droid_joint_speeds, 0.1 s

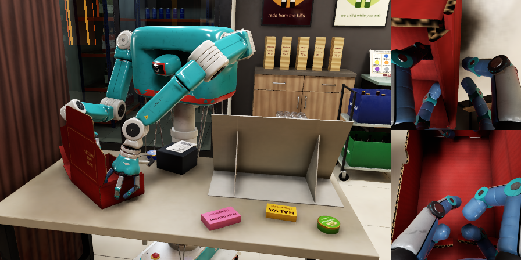R joints 23 2 -10 87 45 -80 81, 485 -47 77, 20 70 -69, 55 -66 -51, 6, tips 0 0 123, 19 0 91, 0 19 91, -19 0 91. L joints 86 27 -119 72 93 -31 4, 551 126 31, 25 -15 -96, -44 86 -25, 39, tips 0 19 122, 37 0 123, 0 -34 122, -19 0 121. Torso joints 504. Base. Camera 1193 794 535, -81 -50 -31, -53 85 1

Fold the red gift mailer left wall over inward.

[0.00, 0.00, -0.01, 0.01, -0.01, 0.00, 0.01, 0.94, 0.000, 0.000, 0.000, 0.000, 0.000, 0.000, 0.000, 0.000, 0.000, 0.000, 0.000, 0.000, 0.03, 0.14, -0.20, 0.45, -2.01, 0.40, 1.97, 1.00, 0.000, -0.045, -0.044, -0.072, 0.000, -0.075, 0.000, 0.065, -0.065, 0.055, 0.000, -0.061, 0.000, 0.000, 0.000, 0.00]
